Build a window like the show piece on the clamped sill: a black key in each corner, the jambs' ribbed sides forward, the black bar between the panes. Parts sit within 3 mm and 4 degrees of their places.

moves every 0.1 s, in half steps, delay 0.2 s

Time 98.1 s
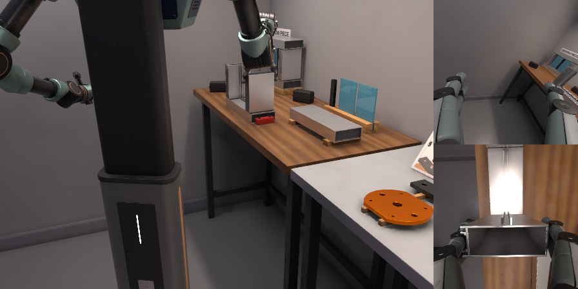C521 R542577637493598519594500533123t500430646i512568647m488571647e531539550 L382579609515520597594466493126t500575645i512426647m488426647e352527487

R501498496m500498500
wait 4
R501490498t500494500i500506500m500506500
R501482498
R501466498t500496500
R501452498
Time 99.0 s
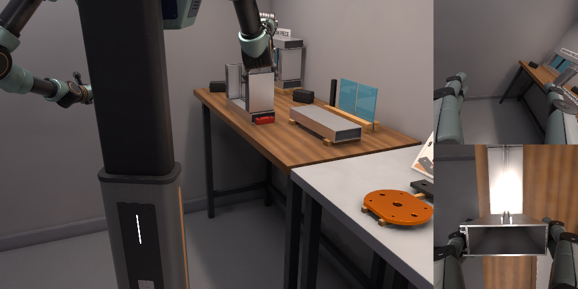C521 R543577637493598519594500533124t500429645i512570647m488570647e531539550 L382579609515520597594466493126t500575645i512426647m488426647e352527487

R510444495500498500500
R520448490499496502500t500505500i500495500m500495500
R539462483499492504500t500513500i500488500m500487500
R557476479499490504500t500512500i500488500
R571490475501488504500t500510499i500489499m500490499
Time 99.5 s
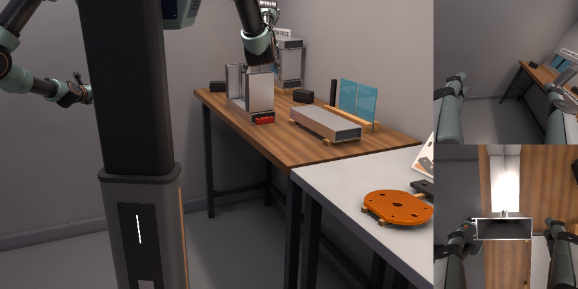C521 R545566637493598519594500535126t500426646i512573647m488573647e535536552 L382579609515520597594466493126t500575645i512426647m488426647e352527487

R579498471500488506500t500507500i500489500m500490500
R580504467500490506500t500505500i500488500m500489500
R578504466502492507500t500505500i500488500m500489500
R578504466504494508500t500506500i500488500m500489500
R580504467504496506500t500508500i500488500m500489500
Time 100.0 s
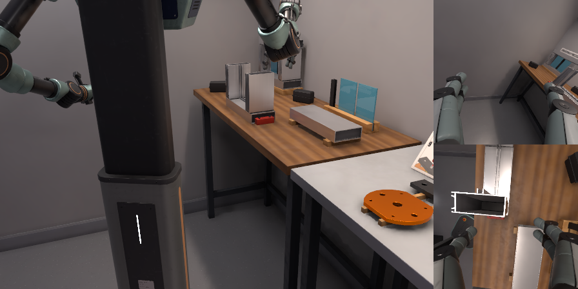C521 R563563630486597518590505544094t500442646i512553647m488554647e551531547 L382579609515520597594466493126t500575645i512426647m488426647e352527487

R579504465505498504500t500509500i500488500m500488500
R579504465505498504500t500509500i500488500m500488500
R579502465507500504500t500509500i500488500m500488500
R576502466508502502500t500509500i500488500m500488500
R576502466508502501500t500511500i500489500m500487500
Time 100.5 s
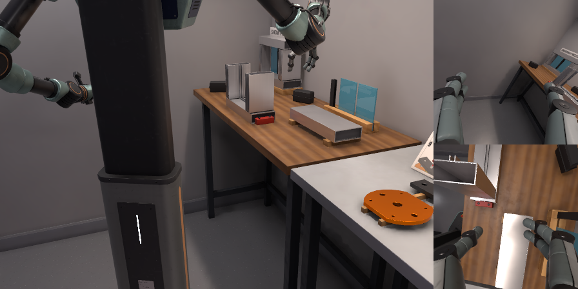C521 R583565622481596521588508547066t500453646i512535647m488537647e566524537 L382579609515520597594466493126t500575645i512426647m488426647e352527487

R574502465508504501500t500512500i500495500m500494500
R577502464509504499500t500512500i500496500m500495500
R574502465509506499500t500512500
R576500466511506497500t500507498i500492498m500491498
R577500464512508495500t500503500i500499500m500499500
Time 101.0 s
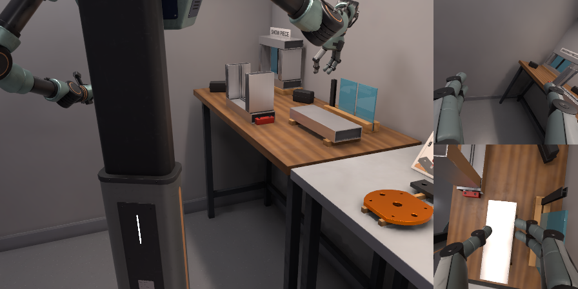C521 R604566613480594528589506546036t500470646i512522647m488523647e575516529 L382579609515520597594466493126t500575645i512426647m488426647e352527487

R575502463510508495500t500502500i500501500m500501500
R573504463511508493500
R572506465513510492500
R573508463513510492500
R564510466511510491500
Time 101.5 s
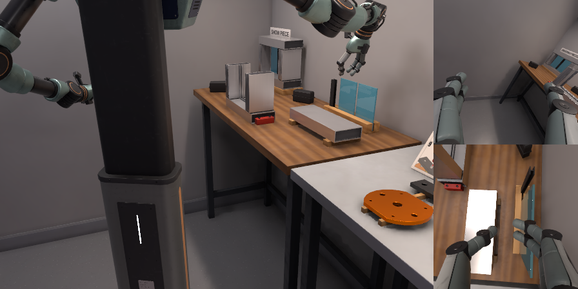C521 R624567605485591538592499540026t500477645i512520646m488520647e580510523 L382579609515520597594466493126t500575645i512426647m488426647e352527487

R553510473509508490500
R536508480506506494500
R521504488504504495500
R508500494
R501498498501502498500
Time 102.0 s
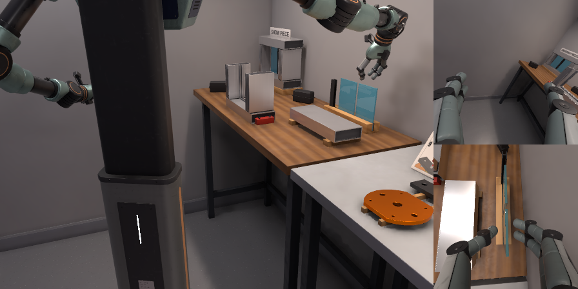C521 R640570597494588547594489532026t500478645i512521646m488521647e582507521 L382579609515520597594466493126t500575645i512426647m488426647e352527487

R498496499
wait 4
R496498499
hold
hold
R496502499
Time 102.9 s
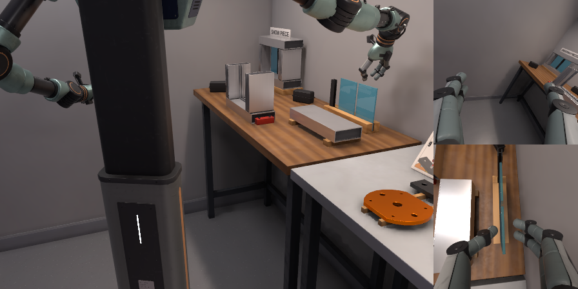C521 R642571597496588548594487531026t500478645i512521646m488521647e582507520 L382579609515520597594466493126t500575645i512426647m488426647e352527487

R496512501
R496524501
R496534501t500504500i500496500m500496500
R498540499m500495500
R498540499t500505500i500496500m500495500
R498530499t500503499m500498499
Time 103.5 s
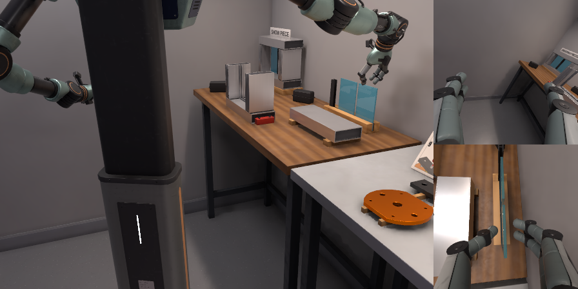C521 R641576597496588548594488531024t500479645i512520646m488520647e581509523 L382579609515520597594466493126t500575645i512426647m488426647e352527487

R496518499t500512496i500491497m500491497
R499506497t500503499i500498499m500497499
Rt500509497i500493498m500492498
Rt500498501i500501501m500501501
Rt500504499i500496499m500497499
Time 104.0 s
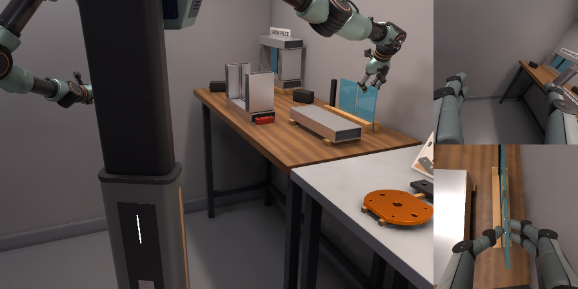C521 R641583597496588548594488531006t500489643i512512645m488512645e579511528 L382579609515521597594466493126t500575645i512426647m488426647e352527487

Rt500513494i500489496m500490496
Rt500524486i500480491m500481491
Rt500525484i500479489m500481490
Rt500525484i500478489m500480490
hold
hold
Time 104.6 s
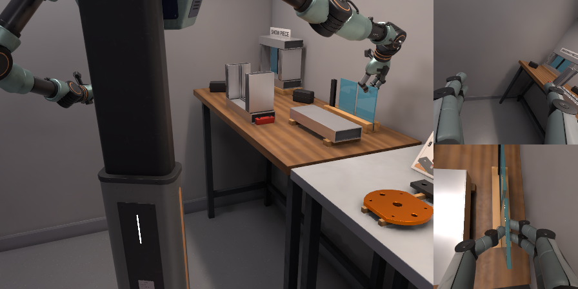C521 R641583597496588548594488531000t500492642i512510645m488509644e579511528 L382579609515521597594466493126t500575645i512426647m488426647e352527487

hold
hold
R499494497
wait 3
R497490497
R497482497
R499468497
R497454497
R488444498497498501500
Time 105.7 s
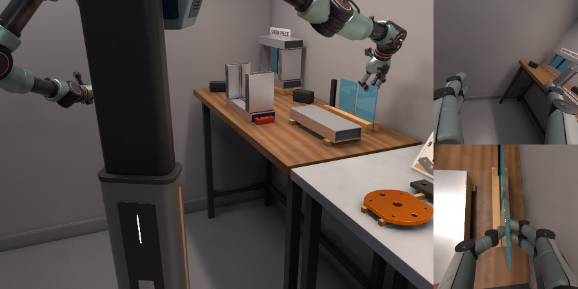C521 R641581597496588548594488531000t500492642i512510645m488508644e579511527 L382579609515521597594466493126t500575645i512426647m488426647e352527487

R475440500494494504500
R454442506489488507500
R432446516484484510500
R414452527480484510500
R401452539479484508500
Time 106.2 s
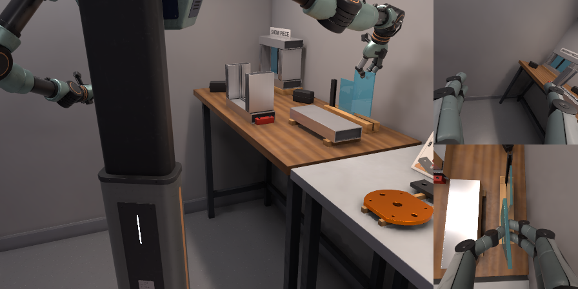C521 R635568598490590542593493537000t500492642i512509645m488509644e582508520 L382579609515520597594466493126t500575645i512426647m488426647e352527487

R397450551482486505500
R404448557488490498500
R408446563494494494500
R411446568499496491500
R413444568504498489500t500524485m500479489
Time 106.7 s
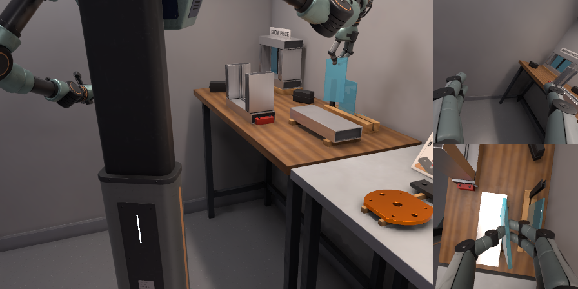C521 R611556610484595527588501547000t500492642i512509645m488509645e579511526 L382579609515521597594466493126t500575645i512426647m488426647e352527487

R415446567509498486500
R411446566513498487500
R408446563516498488500
R408448558518498489500
R404450555518500489500
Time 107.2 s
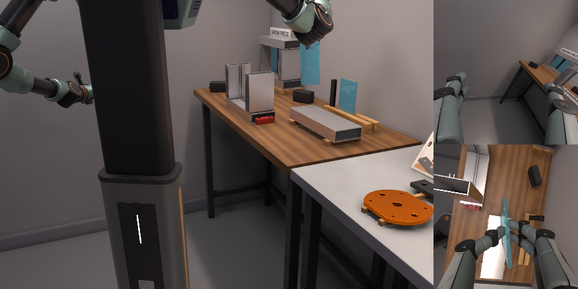C521 R588543629494594532587489549000t500492642i512509645m488508645e570518539 L382579609515521597594466493126t500575645i512426647m488426647e352527487

R402452550517502493500
R396456548518504497500
R391462545514508502500
R392470541510512509500
R397480538504516514500
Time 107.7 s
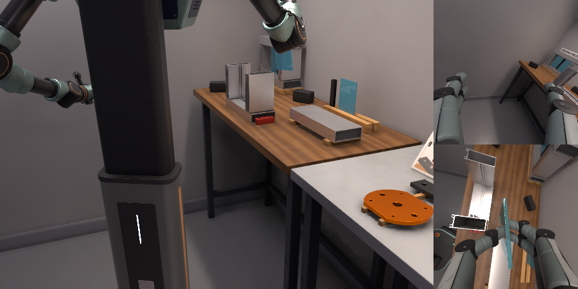C521 R563532644501588547586476544000t500492642i512509645m488508645e554526551 L382579609515521597594466493126t500575645i512426647m488426647e352527487

R405490534501518515500
R427498525498514514500
R451506516498510512500
R475508507500506506500
R492508499
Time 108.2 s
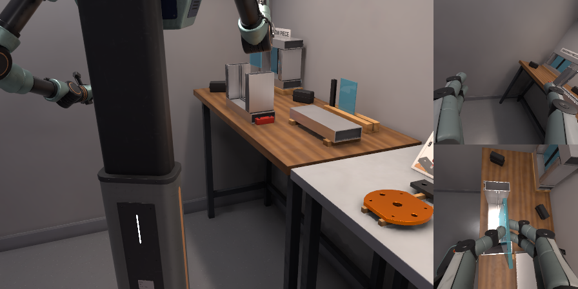C521 R539529653497587548594486531000t500492642i512509645m488508645e532528564 L382579609515521597594466493126t500575645i512426647m488426647e352527487

hold
hold
hold
hold
hold
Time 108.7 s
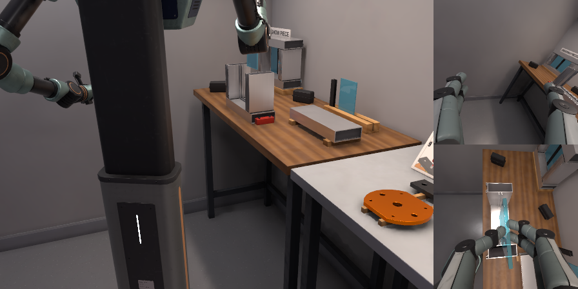C521 R537531654497587549595487530000t500492642i512509645m488508645e529529564 L382579609515520597594466493126t500575645i512426647m488426647e352527487

hold
R501498496
hold
hold
hold
R499498496500502500500
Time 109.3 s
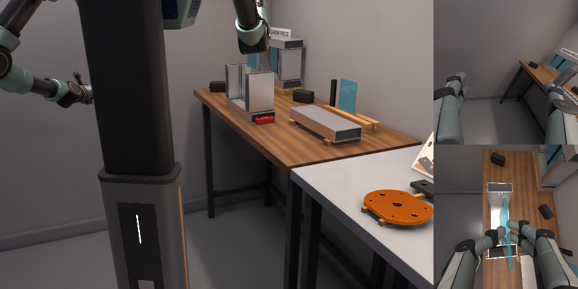C521 R537531654497587549595487530000t500492642i512509645m488508645e529529564 L382579609515520597594466493126t500575645i512426647m488426647e352527487

hold
R501500496499504497500
R501502496499506496500
R499504497
R499506497
R501506496
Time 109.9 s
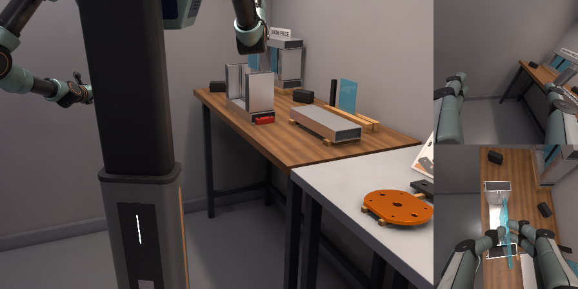C521 R537532654500588548595486527000t500492642i512509645m488508645e528530564 L382579609515521597594466493126t500575645i512426647m488426647e352527487

R501506496
R501506496
hold
hold
R501504496t500523486i500478488m500478488
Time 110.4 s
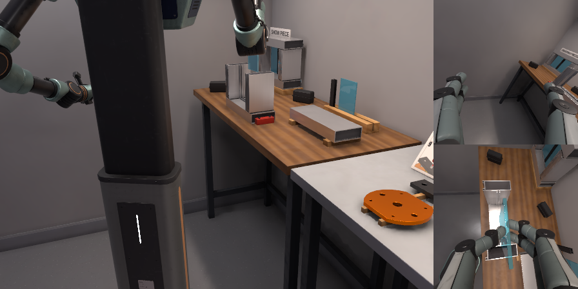C521 R537534654500587549595485526000t500492642i512509645m488508644e527530563 L382579609515520597594466493126t500575645i512426647m488426647e352527487

hold
hold
R501500496
R501496496
R501490498
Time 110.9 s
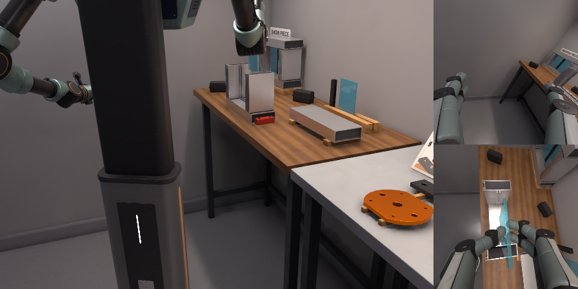C521 R537534654500588548595485526000t500492642i512509645m488508644e527531563 L382579609515520597594466493126t500575645i512426647m488426647e352527487

R501484498
R499482497
R499486496
R499490496
hold
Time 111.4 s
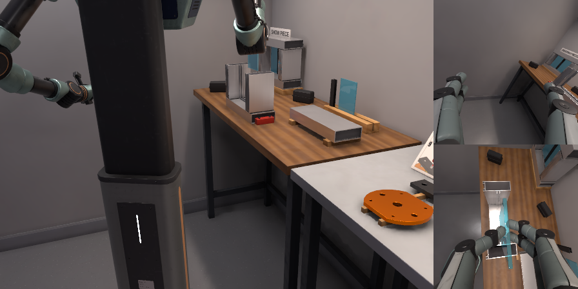C521 R537532654500588548595486526000t500492642i512509645m488508644e527530564 L382579609515521597594466493126t500575645i512426647m488426647e352527487

hold
R501496498
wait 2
R499498496
R499500496503500499500
R501502496
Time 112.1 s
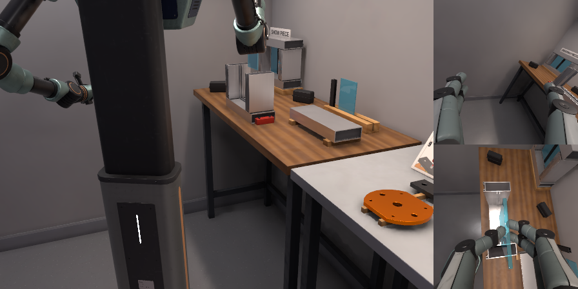C521 R537531654500588548595486526000t500492642i512509645m488508644e527529564 L382579609515521597594466493126t500575645i512426647m488426647e352527487

R501504498
R501506498
R499506496
R499506496
R499504496
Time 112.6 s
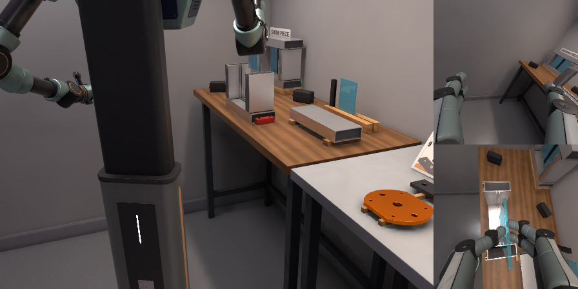C521 R537533654500587549595485526000t500492642i512509645m488508644e527530563 L382579609515520597594466493126t500575645i512426647m488426647e352527487

R501502496
hold
R501498498
hold
hold
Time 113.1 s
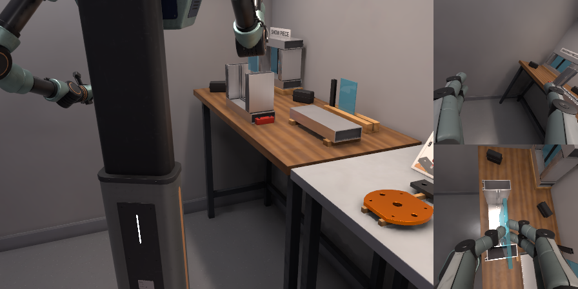C521 R537535654500587549595485526000t500492642i512509645m488508644e527531562 L382579609515520597594466493126t500575645i512426647m488426647e352527487

R499508496
R499524496
R499546496
R501564496
R501574496
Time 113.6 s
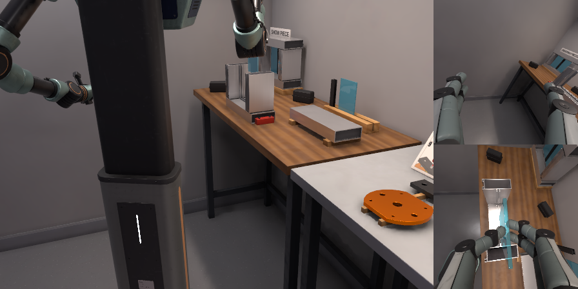C521 R537537654500587549595485526000t500492642i512509645m488508644e527532561 L382579609515521597594466493126t500575645i512426647m488426647e352527487

R502576494
R499574496
R499576496
R499570496
R501560496
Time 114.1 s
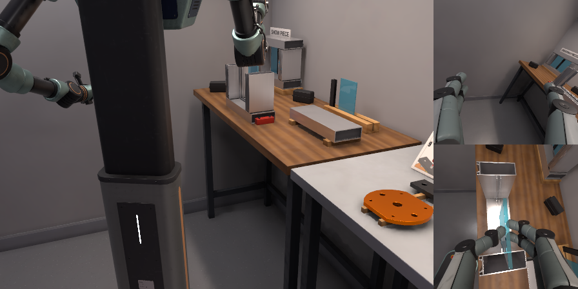C521 R537556654500587549595485526000t500492642i512509645m488508644e525538554 L382579609515521597594466493126t500575645i512426647m488426647e352527487

R501544496
R501528496
R499516496
R499512496
R497506495
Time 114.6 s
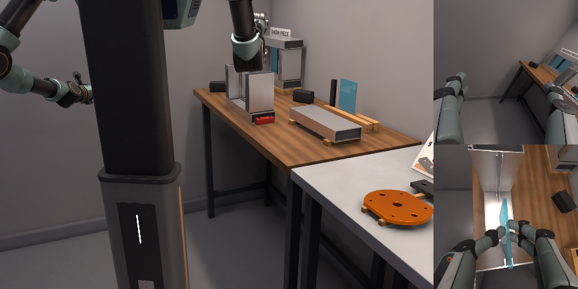C521 R537571654500587549595485526000t500492642i512509645m488508644e524541549 L382579609515521597594466493126t500575645i512426647m488426647e352527487

R497504495
R497502495
hold
hold
R499500497t500518491i500483491m500483491
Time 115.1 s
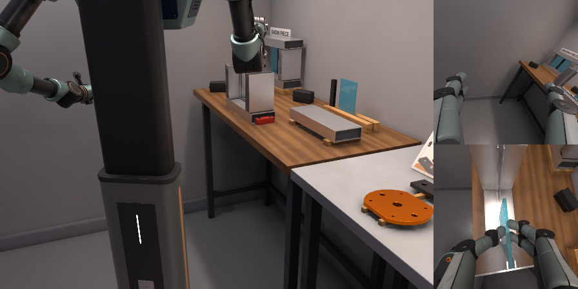C521 R537574653500587549595485526000t500492642i512509645m488508644e523542548 L382579609515520597594466493126t500575645i512426647m488426647e352527487

Rt500506498i500494498m500494498
Rt500499500i500501500m500501500
Rt500498500i500502500m500502500
hold
hold
hold
